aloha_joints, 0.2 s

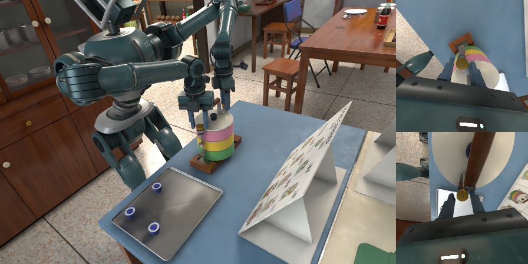R joints 108 20 -105 101 -75 79 -39, 422 -37 191, 0 0 -100, 90 43 0, 35. L joints 123 31 -124 109 -67 68 114, 423 130 189, 0 0 -100, 75 -66 0, 35. Torso joints 349. Base. Camera 899 -582 667, -55 61 -57, 79 61 -11
[2.139, 0.547, -2.160, 1.901, -1.177, 1.192, 1.984, 0.32, 1.890, 0.358, -1.836, 1.760, -1.304, 1.372, -0.684, 0.32, 0.349, 0.000, 0.000, 0.000]

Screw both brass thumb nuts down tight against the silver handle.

[2.196, 0.513, -2.233, 1.902, -1.123, 1.137, 2.452, 0.32, 1.863, 0.365, -1.806, 1.761, -1.325, 1.394, -1.174, 0.32, 0.349, 0.000, 0.000, 0.000]
